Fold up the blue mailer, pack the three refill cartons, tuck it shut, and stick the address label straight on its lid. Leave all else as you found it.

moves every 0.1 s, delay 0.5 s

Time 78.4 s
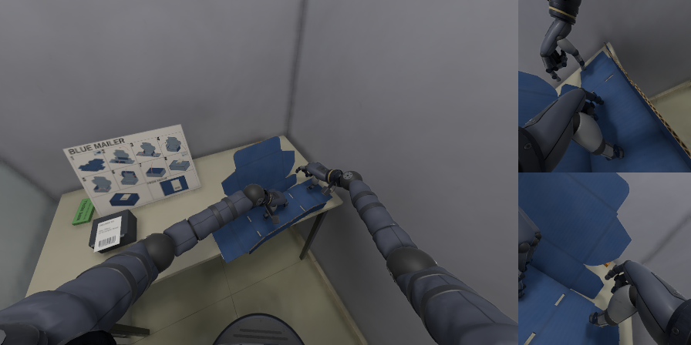C547 R549659395469590529447458574050t515503625i515591625m506544574r490540566l478539560e583611287 L517671360497600507416501445065t518509623i516401625m506456575r490460566l479461560e436615296

R511499482498500496500
R509496479497499496500
R505496478496499496500i501497501 Li500507502
R500496478496499496500 Li501507502
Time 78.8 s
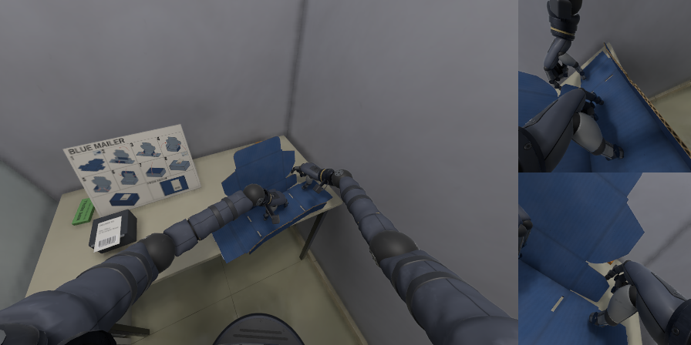C547 R545665398472592526446462575050t515503625i515591625m506544574r490540566l478539560e576608294 L517671360497600506416501445065t518509623i516401625m506456575r490460566l479461560e436615296

R495495478496498496500
R492494479496498496500i501498500
R489495480496499496500
R484496481496499497500i503496500 Li500502500
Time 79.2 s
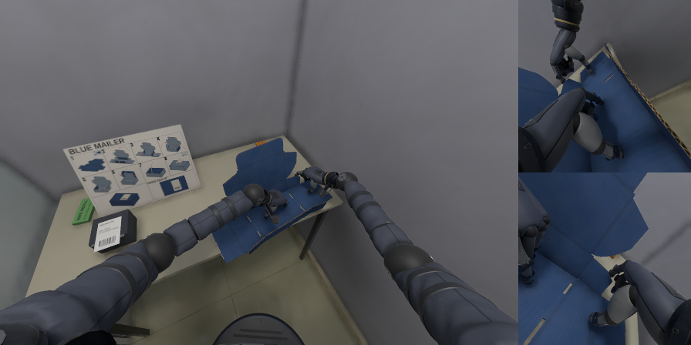C547 R550664391478595522444469577051t515503625i514593625m506544574r490540566l478539560e584611287 L517671360497600507416501445065t517509623i515402625m506456575r490460566l479461560e436615296

R481497486499500498500i502498500 Li499502500
R479499490502500500500 Li499501500
R477502493505500502500 Li499501500
R476504496506500503500i501500500 Li499500500
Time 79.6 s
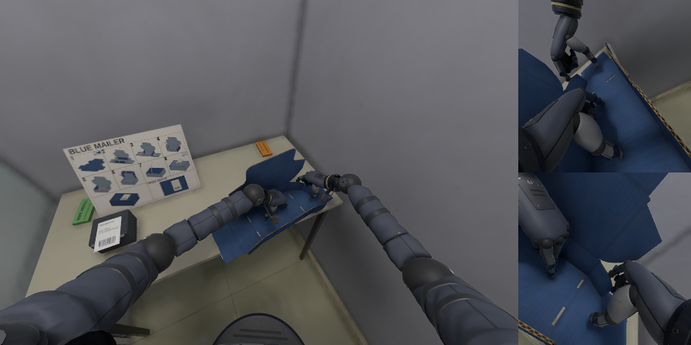C547 R549662381483597517441477578051t515503625i513593625m506544574r490540566l478539560e591613280 L517671360498600507416502446063t518509623i516405627m506456575r490460566l479461560e435615296

R477506501506500503500i501501500 L497509500
R479507505506500503500i501502500 Li499500500
R484507506505499503500
R490506505504500503500i500503500 Li499499500
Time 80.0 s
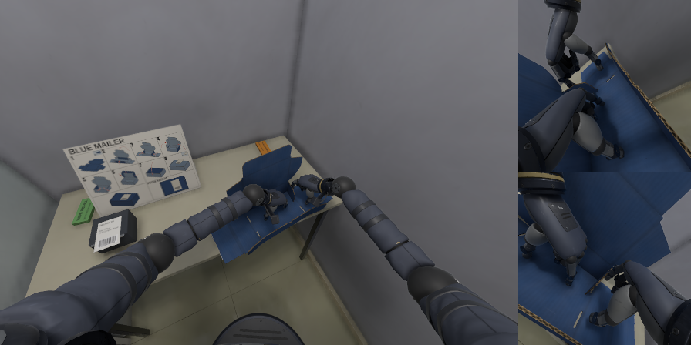C547 R542660374486598515441480578049t515503625i515589625m506544574r490540566l478539560e592615276 L517671360498600507416502445063t518508623i516405626m506456575r490460566l479461560e435615296

R495503504
Li499499499
Li499498499
Ri499502500 Li499497499
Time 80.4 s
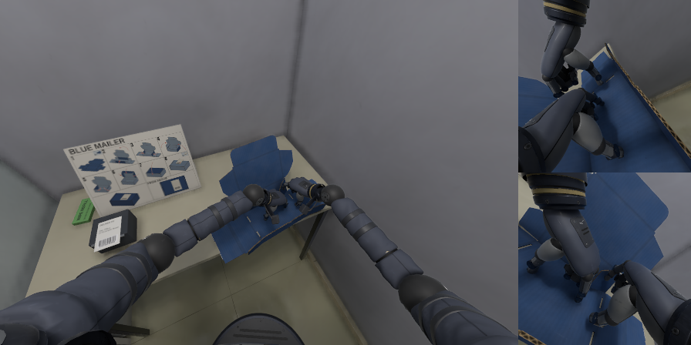C547 R531662374482595524442470576049t515503625i516589625m506544574r490540566l478539560e588619273 L517671360498600507416502445063t518508623i516404626m506456575r490460566l479461560e436615297

hold
hold
R500501501
Li501499500
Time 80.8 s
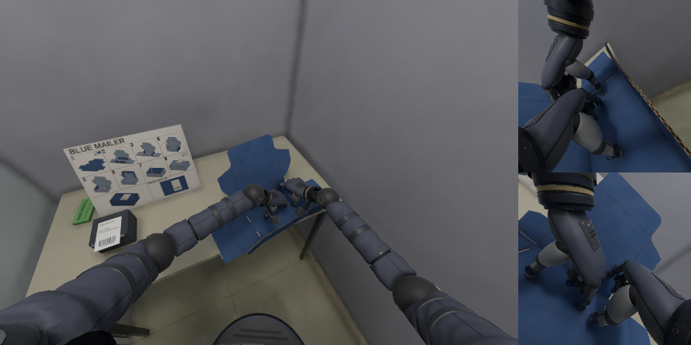C547 R528663375479594528443465575049t515503625i516591625m506544574r490540566l478539560e585620273 L517671360497600507416501445063t518508623i515404626m506456575r490460566l479461560e436615297

hold
Ri499500500
Ri500499500
hold
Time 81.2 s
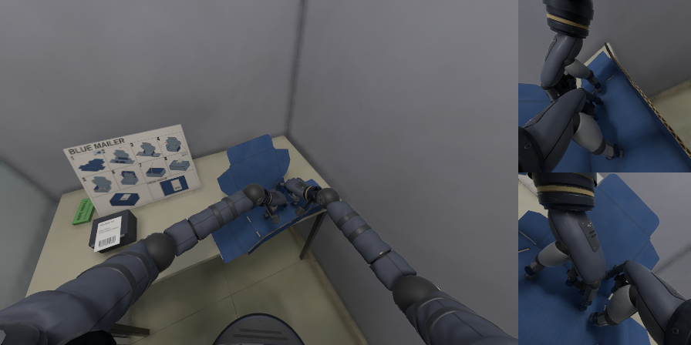C547 R528663375479594528443466575050t515503625i515592626m506544574r490540566l478539560e585620273 L517671360497600506416501445064t518508623i514402626m506456575r490460566l479461560e436615297

R500502501 Li501499499
hold
hold
Li501500500
hold
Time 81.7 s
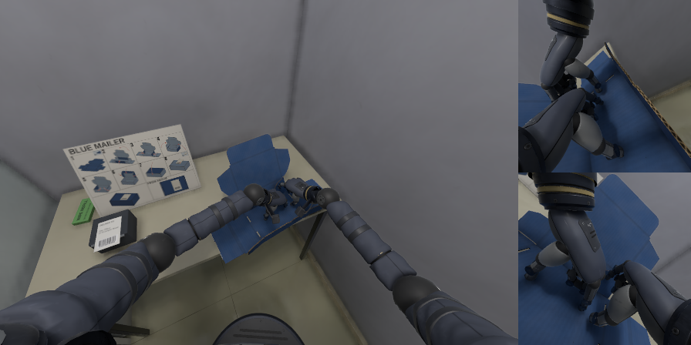C547 R528663375479594528443465575050t515503625i514591625m506544574r490540566l478539560e586620273 L517671360497600506416501445064t518508623i515401626m506456575r490460566l479461560e436615297

Li501502501
Li501503501
Li502505502
hold
R502500500499499499500i501501500
R507498498497499498500 Li501505501
R514496497496500497500
R518495496495500497500
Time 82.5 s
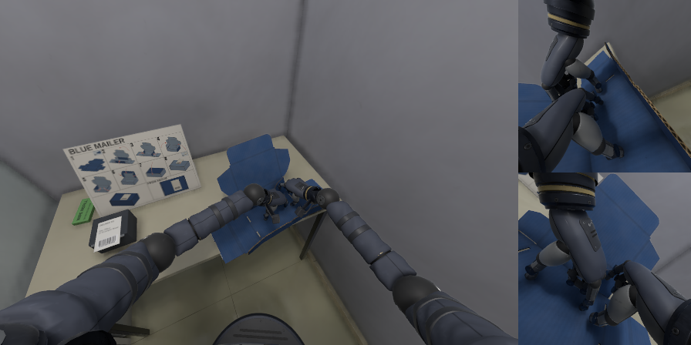C547 R528663375479594528443466575050t515503625i515591625m506544574r490540566l478539560e585620273 L517671360497600506416501445064t518508623i515401625m506456575r490460566l479461560e436615297

R519495498494500497500
R519496501494500497500 Lt501499500
R516498503495500498500i499500500
R515499505496500499500
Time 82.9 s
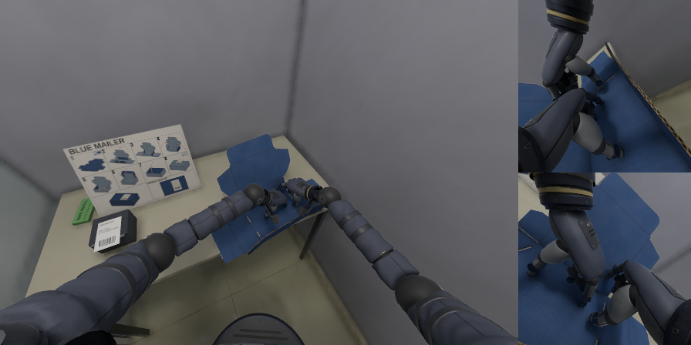C547 R531663374481595525442469575050t515503625i516591626m506544574r490540566l478539560e587619273 L517671360497600506417501445064t519508623i516402626m506456575r490460566l479461560e436615296

R513500506497499499500
R513500507497499499500i500499500
R512501509498500500500 Li501505501
R512500511501500501500
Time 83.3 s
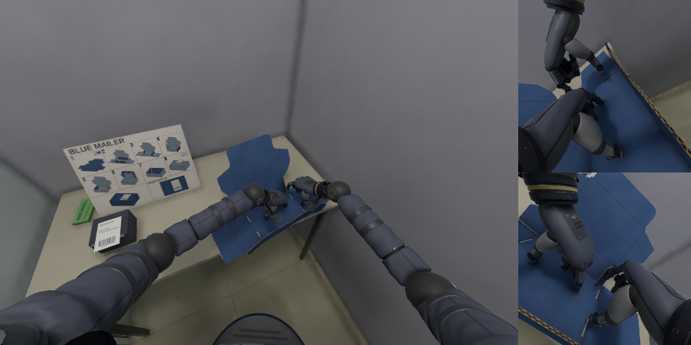C547 R539661373485597517441477577050t515503625i516592625m506544574r490540566l478539560e591616274 L517671360497600507417501445064t519509623i515402626m506456575r490460566l479461560e436615296

R511497512502499502500
R510493512503498502500 Li501506501
R509484509502495500500
R509474502500489498500
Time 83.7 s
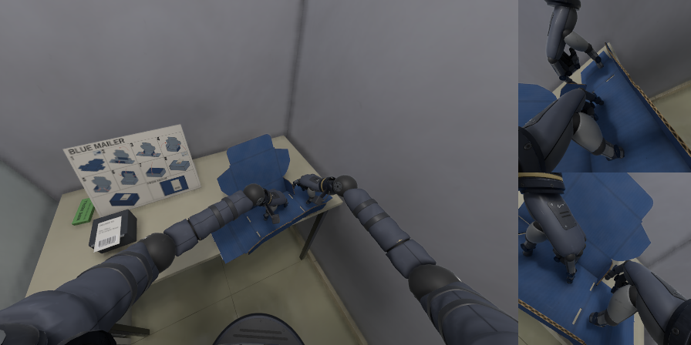C547 R545661375487598513440482578050t515503625i515591625m506544574r490540566l478539560e593613277 L517671360497600507416501445065t519509623i515402626m506456575r490460566l479461560e436615296

R509466496499485496500
R508462494498483495500 Li501507502
R507465495497485496500
R505473496498488497500
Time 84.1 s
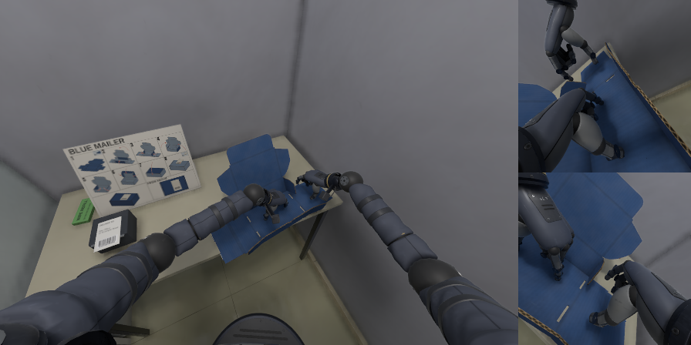C547 R549658380484597515439478576050t515503625i515591625m506544574r490540566l478539560e593612279 L517671360497600507416501445065t519509623i515402625m506456575r490460566l479461560e436615296

R504484497498492498500
Li501506501
R500499501 Li501505501
R500501501500500500500
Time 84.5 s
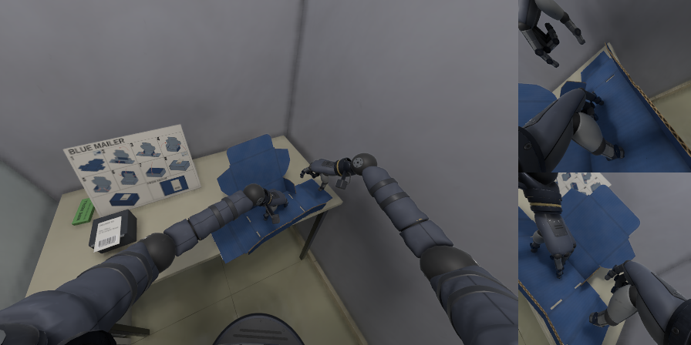C547 R553643378487599511422483560050t515503625i515591625m506544574r490540566l478539560e598605284 L517671361497600507416501445065t519509623i515402626m506456575r490460566l479461560e436615296

R500501501
R500501501 Li501504501
hold
hold
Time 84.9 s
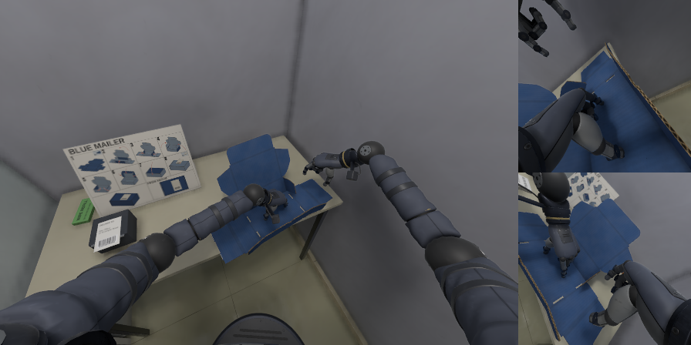C547 R555637377488599507417486553050t515503625i515591625m506544574r490540566l478539560e600600287 L517671360497600507416501445065t519509623i515402626m506456575r490460566l479461560e436615296

hold
Li501504501
hold
Li501503500
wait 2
Li501503501
Li501505501
Li501505502
hold
Li501506501
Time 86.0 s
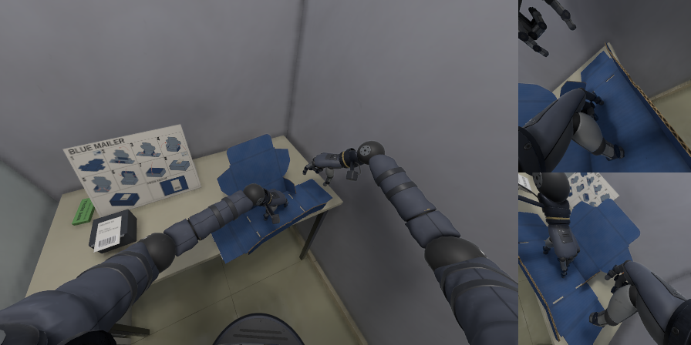C547 R555637377488599508416486553050t515503625i515591625m506544574r490540566l478539560e600600287 L517671360497600506416501445065t519509623i515402625m506456575r490460566l479461560e436615296

Li501505501
hold
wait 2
Li501504501
hold
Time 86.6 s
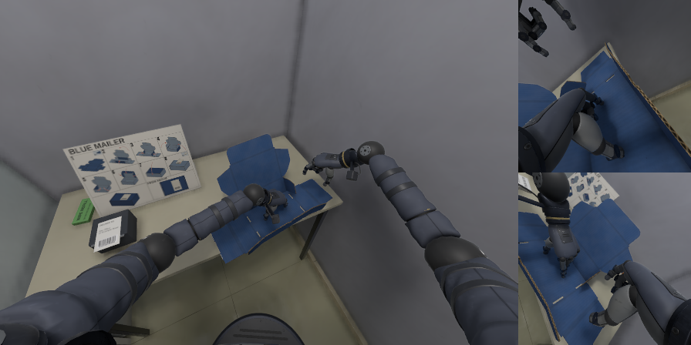C547 R555637377488599508416486553050t515503625i515591625m506544574r490540566l478539560e600600287 L517671360497600507416501445064t519508623i515402626m506456575r490460566l479461560e436615296

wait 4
Li501503500
hold
hold
Li501504501
Li501505502
Li501506502
hold
Rt500499500i500501500
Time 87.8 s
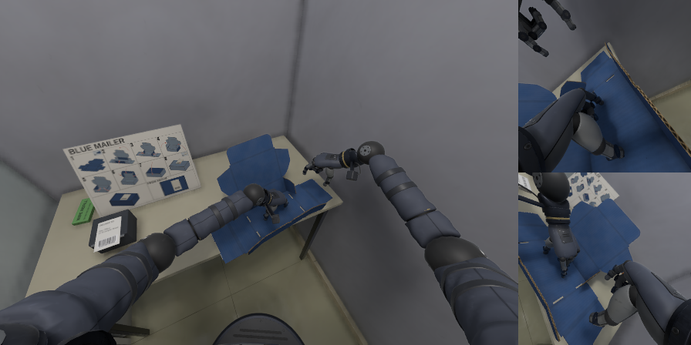C547 R555637377488599508416486553050t515503625i515591625m506544574r490540566l478539560e600600287 L517671360497600506416501445065t519509623i515402625m506456575r490460566l479461560e436615296

Rt500493500i501509498m500502508r500500503 Li501505501
Rt498479496i503523492m498515527r499502517l501497508
Rt499470489i505528488m497553540r496531545l498511535 Li501504501
Rt499470484i505526487m498576528r494571543l494550544
Rt499480485i504519488m500572506r498587519l490581520
Rt500490490l492572494
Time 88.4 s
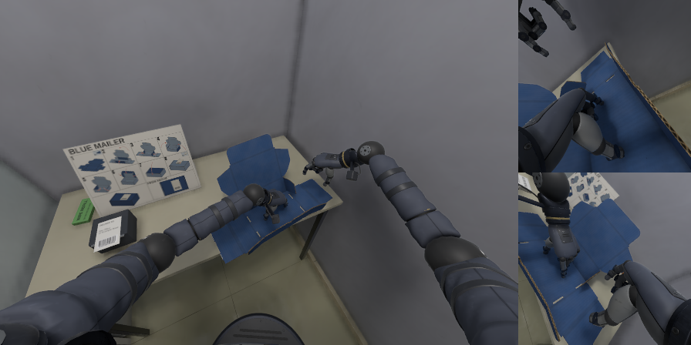C547 R555637377488599508416486553050t515503625i515591625m506544574r490540566l478539560e600600287 L517671360497600507416501445064t519509623i515402626m506456575r490460566l479461560e436615296

Rt501496496l497539482 Li501503500
Rr501508495l500512490
Rl500506493 Li501502500
Rt500505505i500493506m500494506r500496504l502496504 Lt498488503i500509502
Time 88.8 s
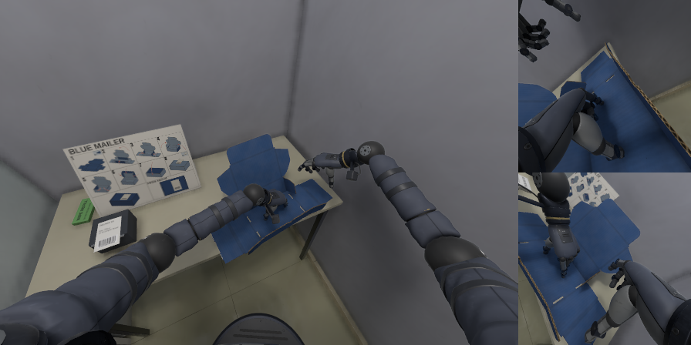C547 R555637377488599508416486553096t514474616i519619615m503588616r487566610l477549594e600600287 L517671360497600507416501445064t519509623i515402626m506456575r490460566l479461560e436615296

Rt500509507i500495504m500496503r500494505l501498502 L498506498t497489502i500507501
Rt500510506i499494503m500497501r500494505l501498502 L497503498i500506500
Rt500502501i500496503m500495503r500496503l501498501 L497497499t497492501i500504500
R499501500500499500500t500500501i500497503m500496504r500495504 L498489500t498494500i500504500
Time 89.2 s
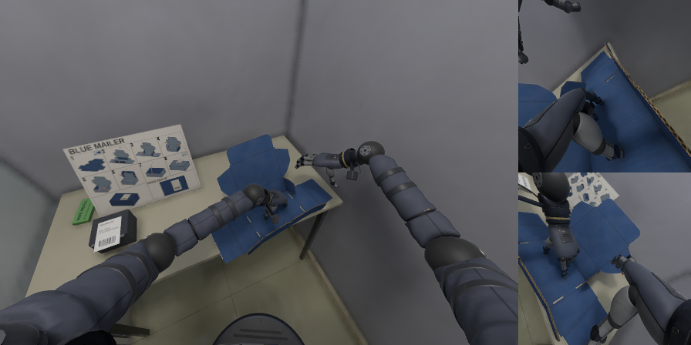C547 R555637377488599508416486553096t515464607i521630607m504630608r487630605l469621588e600600287 L517671360497600506416501445065t519509623i515402625m506456575r490460566l479461560e436615296

R498501497502496499500t500499500i500499502 L500476501t499496500i500505500m500500499
R497501492503492497500t500502501i500497502m500497503 L500467499t501479500i501522500m500500497r500500498l500499498
R495502486505487495500t500503502i500499501m500499500 L498461498500498500500t500497500i500503500m500500499r500500499l500500499
R493504482507482494500t500513506i500492504m500496501e507500493 L494461495500495499500t500503500i500495500m500500501r500500501e486493505
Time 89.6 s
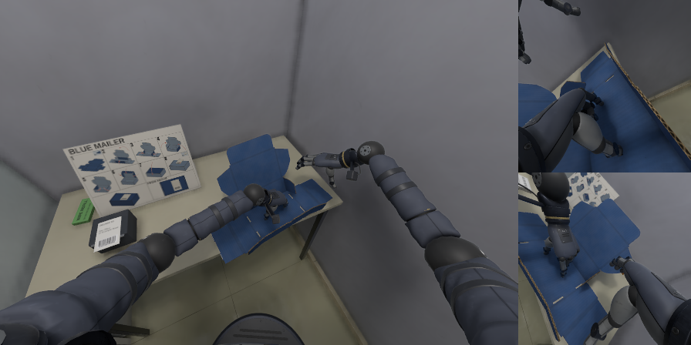C547 R555637377488599508416486553096t515471613i521624611m504626611r487625609l471618591e600600287 L517671360496600506416500445058t517504624i515405626m506456575r490460566l479461560e436615296

R491506479509479494500t500501501i500499501m500499501e508500492 L486467489501491498500r500500501l500500501
R490506478509478493500t500506503i500495502m500496502 L478476481502486498500
R489506477508478493500t500493497i500503499m500501501 L471485474502481497500
R485506480507480494500t500496498m500501500 L466490471503477496500
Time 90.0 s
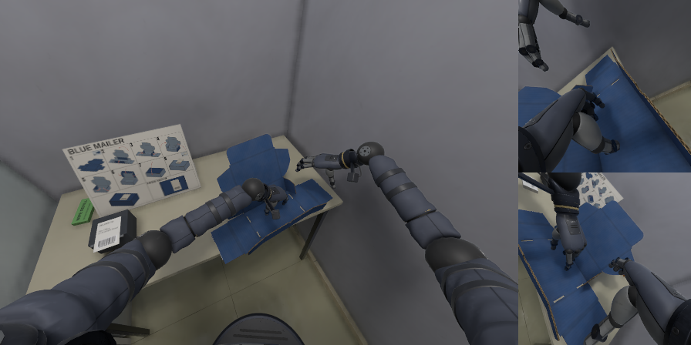C547 R554637375490599509413487548096t515472613i521621614m504622616r487620613l473614595e600600286 L517662359496600506417500445044t515494625i515414626m506456574r490460566l479461560e433613297

R477507484505485495500 L464492470503475496500
R469507489504491497500 L463492470503475497500
R463508493 L463492470503475497500
R465507495500499500500 L464493470503476496500
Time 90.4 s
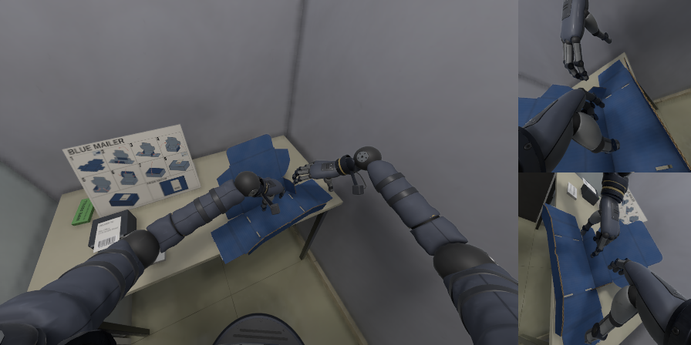C547 R550640367495598519402492518096t515478617i521617617m504619617r487620613l473614595e603601282 L511648355498600508425503434048t515496625i515410626m506456574r490460566l478461559e425613295

R473505497 L467493471502477496500
R484502499 L472494475502480498500
R493501499 L480497482502486499500
L488499489501491499500
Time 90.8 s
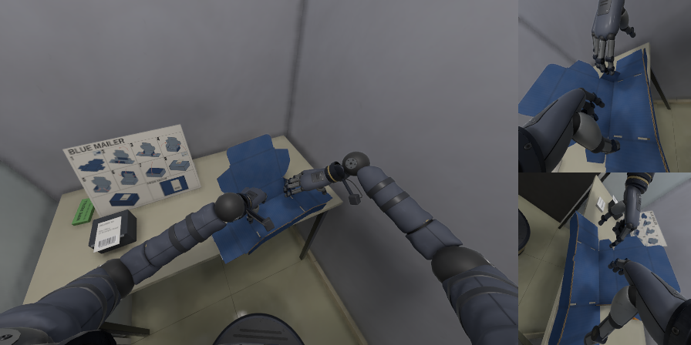C547 R541642360497596527400499494096t515474615i521619616m504620617r487620613l473614595e602603282 L496643342501599512454511412049t515497625i515409626m506456574r490460566l478461560e414620280

L494500496
hold
hold
L501500500
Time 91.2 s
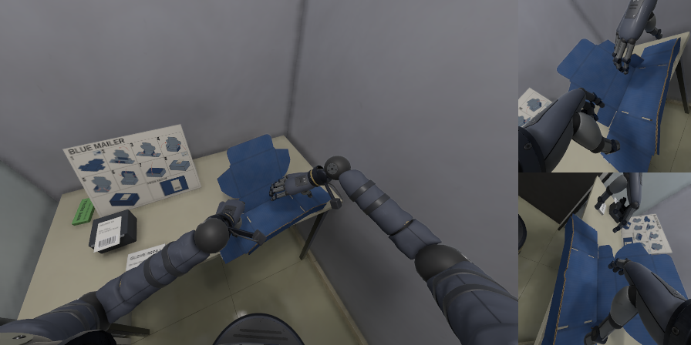C547 R529645359497596527400499493096t515474615i521619616m504620617r487620613l473614595e596605285 L481640330502599517486517402049t515497625i515409626m506456574r490460566l478461560e408624265

hold
hold
hold
R501499499
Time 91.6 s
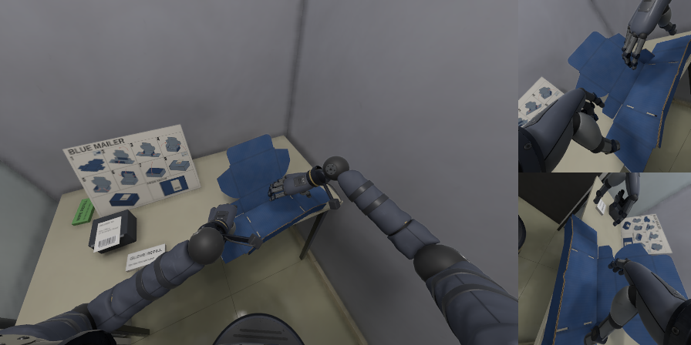C547 R528645358497596527400499493096t515474615i521619616m504620617r487620613l473614595e596605284 L478639328502598518494518402049t515497625i515409626m506456574r490460566l478461560e407624261

hold
hold
hold
R498508503
R496518506
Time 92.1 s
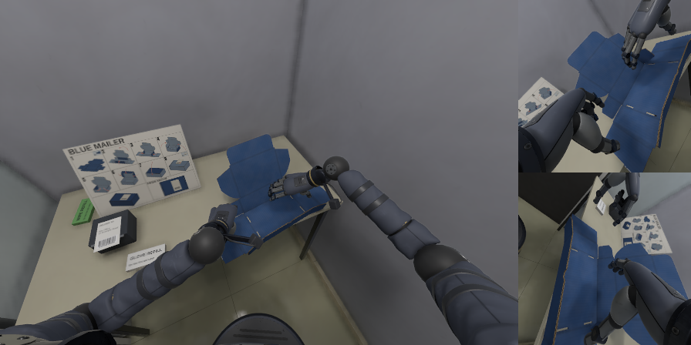C547 R529645359497596527400499494096t515474615i521619616m504620617r487620613l473614595e596605284 L478639328501598518494518402049t515497625i515409626m506456574r490460566l478461560e407624261

R493530509
R492538512
R493540511
R494537508
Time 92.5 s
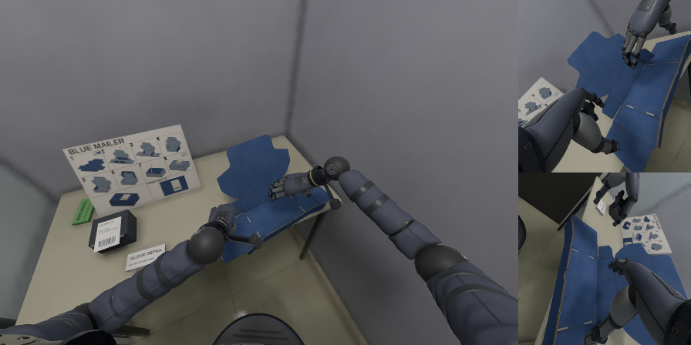C547 R529644358497596527400499494096t515474615i521619616m504620617r487620613l473615595e596605284 L478639328501598518494518402049t515497625i515409626m506456574r490460566l478461560e407624261

R497530504
R499523501
R500517500
R501512500
